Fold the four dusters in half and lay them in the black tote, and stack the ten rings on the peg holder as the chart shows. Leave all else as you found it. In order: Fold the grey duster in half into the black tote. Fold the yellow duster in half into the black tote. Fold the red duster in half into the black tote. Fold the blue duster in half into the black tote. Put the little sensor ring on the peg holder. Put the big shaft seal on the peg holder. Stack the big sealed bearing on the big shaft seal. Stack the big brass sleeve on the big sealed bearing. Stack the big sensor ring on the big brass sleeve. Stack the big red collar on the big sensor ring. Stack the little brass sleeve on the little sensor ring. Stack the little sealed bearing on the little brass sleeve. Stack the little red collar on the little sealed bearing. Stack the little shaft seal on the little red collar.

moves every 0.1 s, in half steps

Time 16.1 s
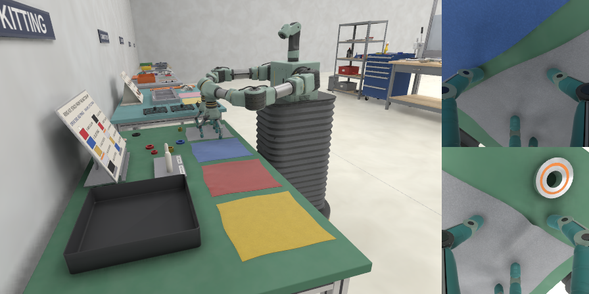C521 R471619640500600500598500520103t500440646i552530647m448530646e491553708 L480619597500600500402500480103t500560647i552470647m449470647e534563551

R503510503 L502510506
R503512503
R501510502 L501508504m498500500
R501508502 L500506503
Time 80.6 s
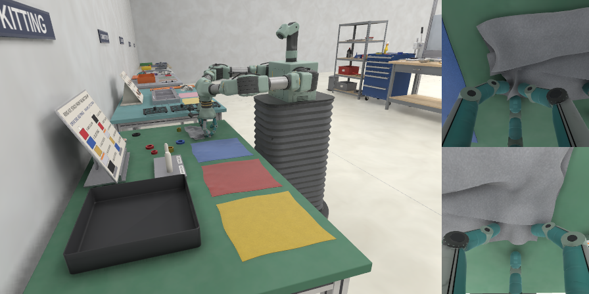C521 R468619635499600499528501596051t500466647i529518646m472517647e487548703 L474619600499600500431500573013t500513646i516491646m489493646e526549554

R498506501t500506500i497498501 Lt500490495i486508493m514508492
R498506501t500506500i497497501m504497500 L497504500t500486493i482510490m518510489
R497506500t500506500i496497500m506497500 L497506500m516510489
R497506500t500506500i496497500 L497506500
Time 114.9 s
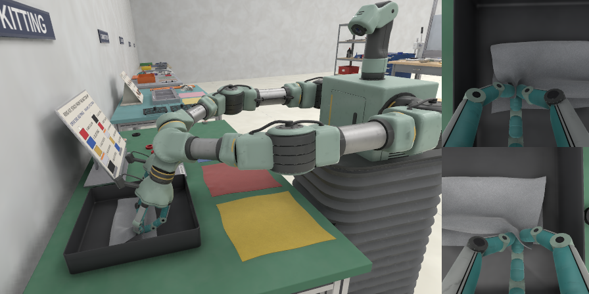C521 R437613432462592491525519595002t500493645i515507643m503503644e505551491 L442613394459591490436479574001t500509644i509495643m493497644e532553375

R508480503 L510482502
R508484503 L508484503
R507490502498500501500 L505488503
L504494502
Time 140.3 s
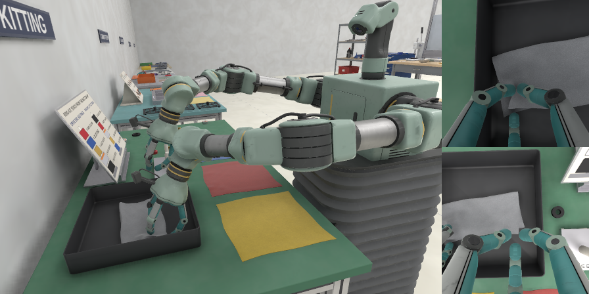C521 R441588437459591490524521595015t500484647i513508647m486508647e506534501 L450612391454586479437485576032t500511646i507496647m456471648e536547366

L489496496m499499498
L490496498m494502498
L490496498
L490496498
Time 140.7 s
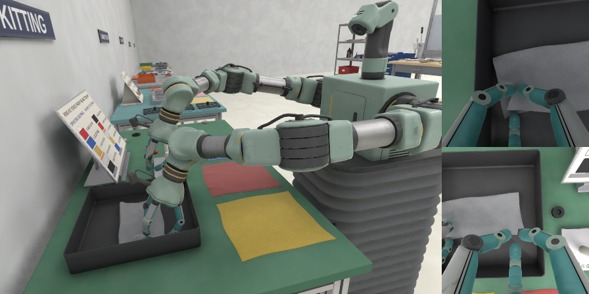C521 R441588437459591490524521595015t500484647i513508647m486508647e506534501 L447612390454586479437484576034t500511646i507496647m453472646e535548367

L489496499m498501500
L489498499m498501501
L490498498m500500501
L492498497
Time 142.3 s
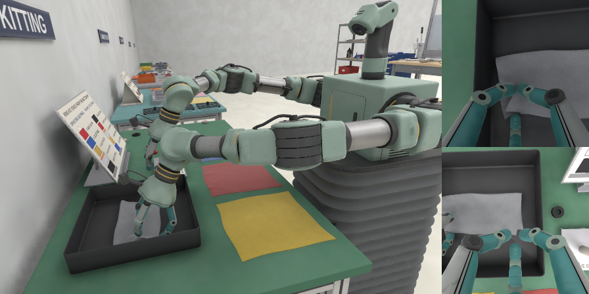C521 R441588437459591490524521595015t500484647i513508647m486508647e506534501 L443611390453586479437484576034t500511646i507496647m451472647e533549371

L506494500
L508492501m500499500
L510490502
L514488504
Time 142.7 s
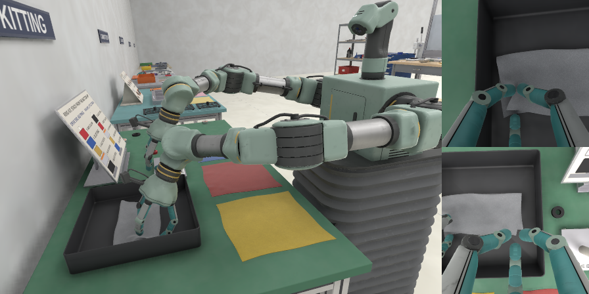C521 R441588437459591490524521595015t500484647i513508647m486508647e506534501 L444611390453586479437484576034t500511646i507496647m452471647e534549370

L514486504m500501500
L513486502500504497500
L511486498499508496500
L511488498499512493500
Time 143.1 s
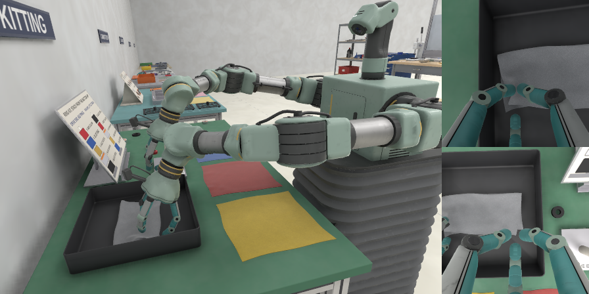C521 R441588437459591490524521595015t500484647i513508647m486508647e506534501 L445609390454587480439486578034t500511646i507496647m451472647e534547369

L511488498498516491500
L511488498498520489500
L512488495498524489500
L510488494497524487500
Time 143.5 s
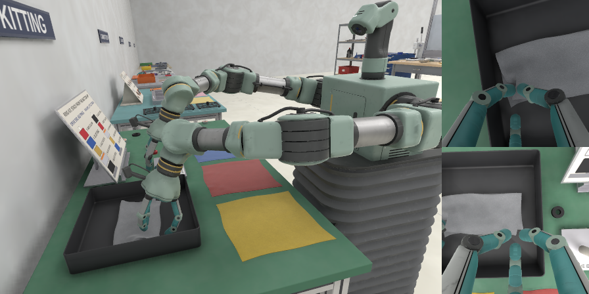C521 R441588437459591490524521595015t500484647i513508647m486508647e506534501 L447607389458590485450491586034t500511646i507496647m451472647e535545368

L510488494497524487500
L509488495497524487500
L510490496499524487500
L510490494499524487500
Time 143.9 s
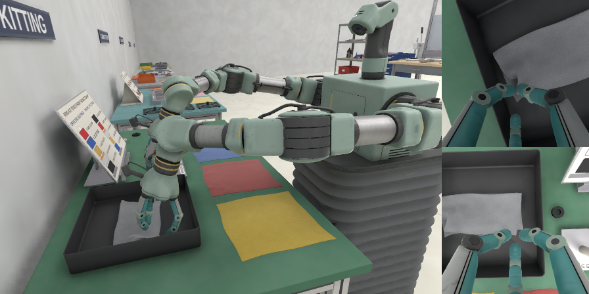C521 R441588437459591490524521595015t500484647i513508647m486508647e506534501 L448606388464593490463496593034t500511646i507496647m451472647e535544368

L512490495498522489500
L510490496496520490500
L509492498498516491500
L506492498499512493500
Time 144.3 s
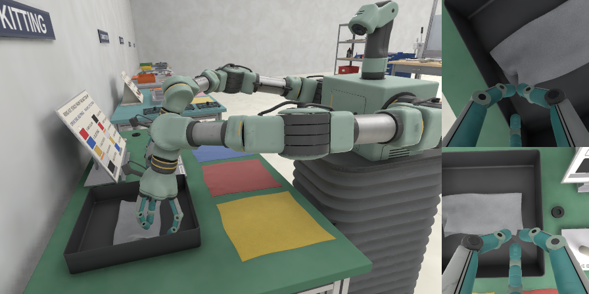C521 R441588437459591490524521595015t500484647i513508647m486508647e506534501 L450605387469595493475499597034t500511646i507496647m451472647e535543368

hold
Lm500499499
hold
Lm500498499
Lm500497499
hold
Lt500505499i505498500m510504500
hold
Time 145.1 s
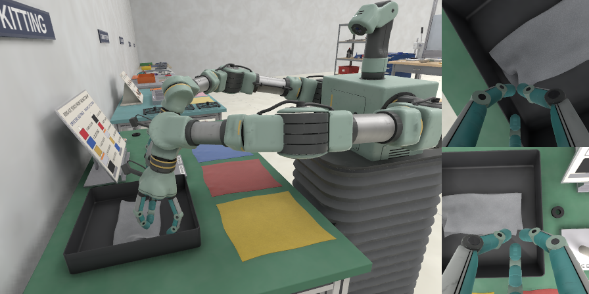C521 R441588437459591490524521595015t500484647i513508647m486508647e506534501 L450604387470595493476500597034t500513646i507495647m454472646e535542369

Lt500505499i505498500
Lt500508500i504497500m503502500
Lt500509500i504497499
Lt500510501i504497499
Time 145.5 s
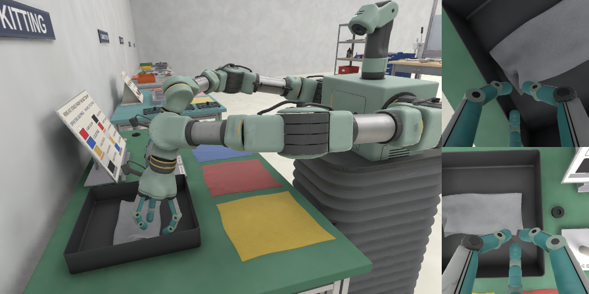C521 R441588437459591490524521595015t500484647i513508647m486508647e506534501 L450604387470595493476500597039t500522646i513492646m461476646e535542369

Lt500511501i504498499
Lt500511501i505498499
Lt500511500i506497500
Lt500511500i506496501
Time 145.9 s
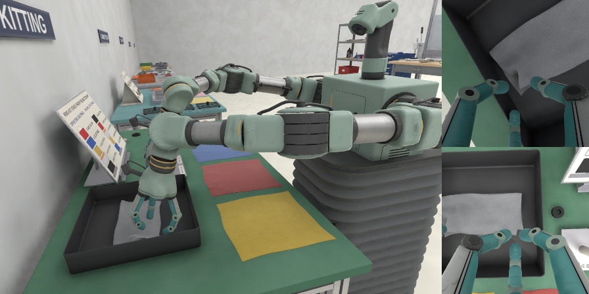C521 R441588437459591490524521595015t500484647i513508647m486508647e506534501 L450604387470595493476500597052t500536647i518490645m461476646e535542369

Lt500509500i507496501
Lt500506500i507496501
Li507496501
Li507496500
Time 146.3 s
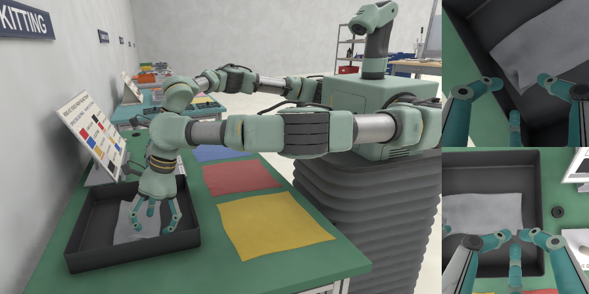C521 R441588437459591490524521595015t500484647i513508647m486508647e506534501 L450604387470595493476500597064t500545646i526485646m461476646e535542369

L506496500500498500500t500505500i516491500m496499500
L506494500501494502500t500511500i520488500m490496500
L506492498504488502500
L506488498507482502500
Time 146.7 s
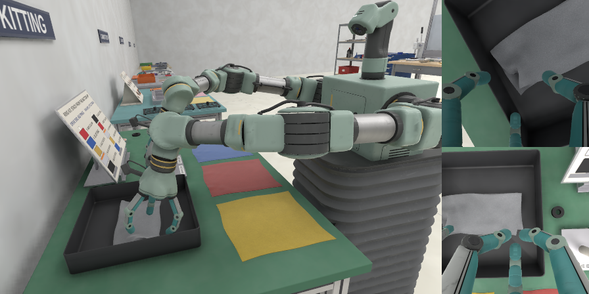C521 R441588437459591490524521595015t500484647i513508647m486508647e506534501 L450604387470595493473499596090t500554647i545474647m454473646e535542368

L509486495507474502500
L509482495508468503500
L509482492511464504500
L509480492512462505500
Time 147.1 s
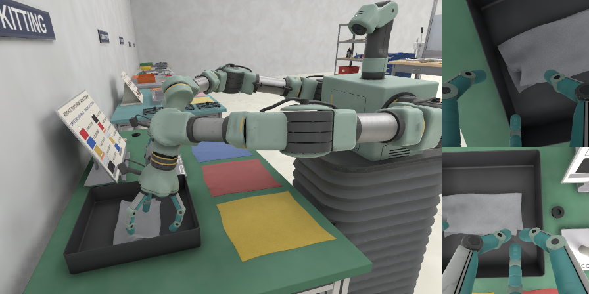C521 R441588437459591490524521595015t500484647i513508647m486508647e506534501 L451601386469595492455493589095t500556646i548472646m452472646e536541367

L509482492512462505500
L509484492511464504500
L509488492511464504500
L509490492511464504500
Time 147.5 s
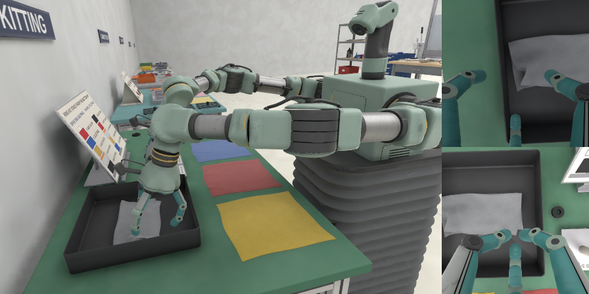C521 R441588437459591490524521595015t500484647i513508647m486508647e506534501 L452599384469595492436485575095t500556646i548472646m452472646e537540364

L509492492511464504500
L508496491511466504500
L508498491511468504500
L509500492511468504500
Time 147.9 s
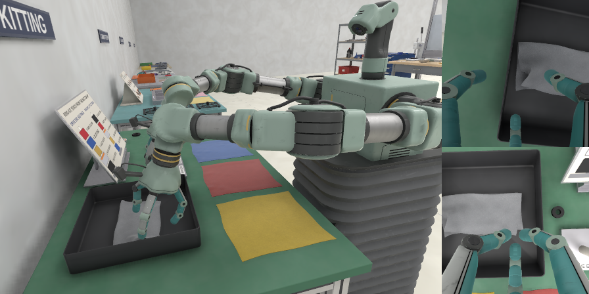C521 R441588437459591490524521595015t500484647i513508647m486508647e506534501 L453598382468595492421478557095t500556646i548472646m452472646e538540362

L509498492511466504500
L509498492511466504500
L508498491511466504500
L506500492511466504500
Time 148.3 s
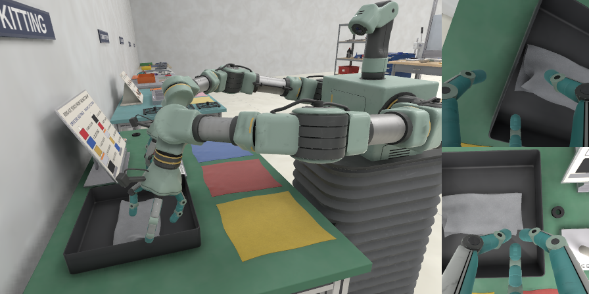C521 R441588437459591490524521595015t500484647i513508647m486508647e506534501 L454599380468594492411473537095t500556646i548472646m452472646e539541360

L508500493511466504500
L508498493511466504500
L509498492511466504500
L508498491511466504500
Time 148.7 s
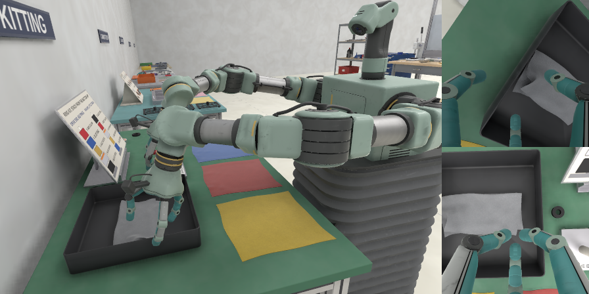C521 R441588437459591490524521595015t500484647i513508647m486508647e506534501 L455599379468594492406469514095t500556646i548472646m452472646e540542358

L508500491511468504500
L509498492511468504500
L508498493511470504500
L508498493510472502500
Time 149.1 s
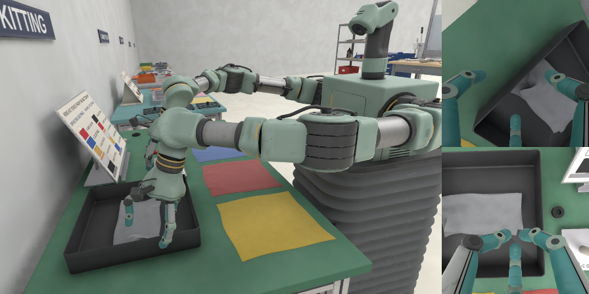C521 R441588437459591490524521595015t500484647i513508647m486508647e506534501 L456599377467594492406467492095t500556646i548472646m452472646e541542356

L506498495507478502500
L506498498505484503500
L504498499504490502500
hold
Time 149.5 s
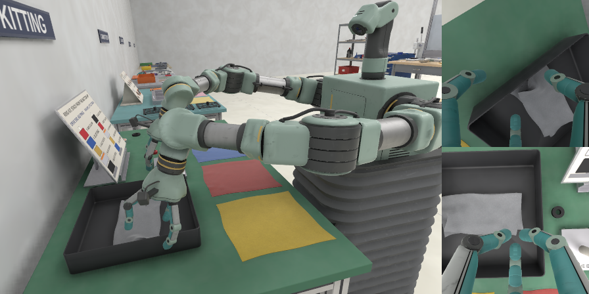C521 R441588437459591490524521595015t500484647i513508647m486508647e506534501 L456599376467594492408466480095t500556646i548472646m452472646e542543355

L503498500500498500500
L503496503
hold
L503496503
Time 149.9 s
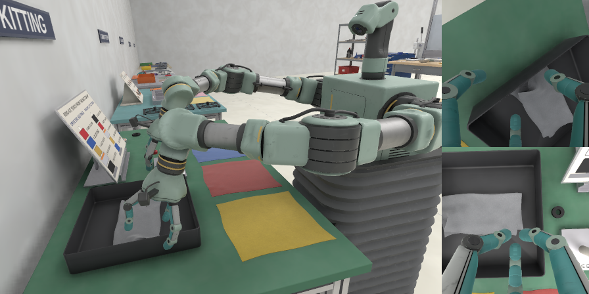C521 R441588437459591490524521595015t500484647i513508647m486508647e506534501 L456599376467594492408466479095t500556646i548472646m452472646e542543355

hold
Rt500496500i503502500m497502500 Lt500495500i496502500m505502500
R508498503500504497500t500488500i511506500m490506500 L507496505t500496500i496503500e492510507
R512498505499508496500t500480500i517510500m483510500 L512494511500500497500t500491500i489507500m512507500
R521496506499514493500t500476500i522513500m479512500 L519490515502500496500t500498500i498502500m503502500
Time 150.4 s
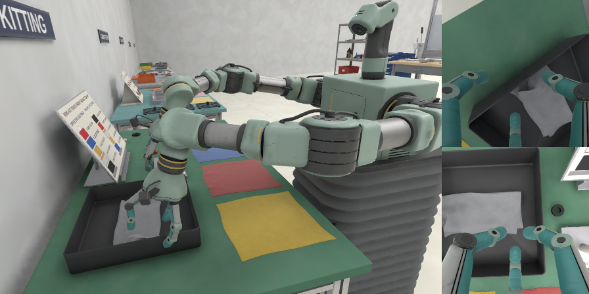C521 R442588437460591491527521594037t500473647i522513647m478513647e506534501 L457599377467594492408467479084t500550647i543475647m457475646e542544355

R526496509496518490500t500477500i521512500m479512500 L524486521502500493500t500491499i490506499m510506499
R533496511494522487500 L529482528502500493500t500502500i503498500m496498500
R539496514494526484500 L533482532502500490500
R542496514496530483500 L537482534502498490500
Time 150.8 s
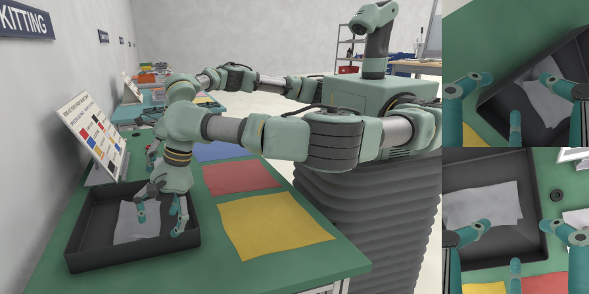C521 R447588439466594493541521589082t500450647i542524647m458524647e506532503 L461597381472596493407471478080t500549646i541476647m459476646e542541355

R542496514496530483500 L537480534502498490500
R542496514494530481500 L537480534504500489500
R543496513494530481500 L537482534504500489500
R543498513496532483500 L537484537502500487500
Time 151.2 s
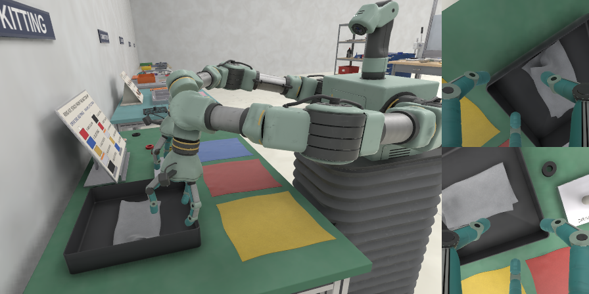C521 R455588441476597496560518578083t500450647i543525647m457525647e506531504 L468594387478597495405478477084t500550647i543475647m457475646e543538355

R543502513497532484500 L539488535502500487500
R543506513498532483500 L537494534504500486500
R543510516498532483500 L539500532504500486500
R544514514501532483500 L539504532504500486500
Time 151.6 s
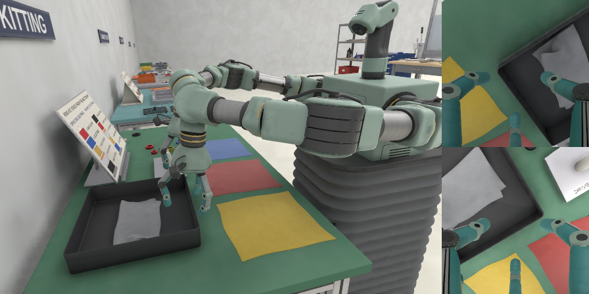C521 R463589443486599498576512564083t500450647i543525647m457525647e506531506 L475593393487599497404486477084t500550647i543475647m456475646e542536356

R544518514501532483500 L539508532504500483500
R544520514503532482500 L539510532504500483500
R544520514503532482500 L540510531504500483500
R544518514504532483500 L540510531504500483500
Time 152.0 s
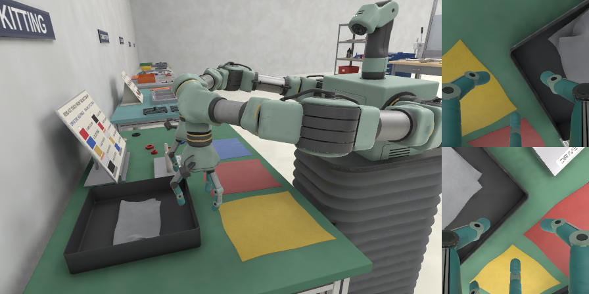C521 R471593446497600501589502546083t500450647i543525647m457525647e505533508 L482595399497600499403497477084t500550647i543475647m456475646e541536358

R543518513502530485500 L540510531504500483500
R539516514502528485500 L536510529504500483500
R535514512502524487500 L529508525502500487500
R526510509502518490500 L524506519502500490500
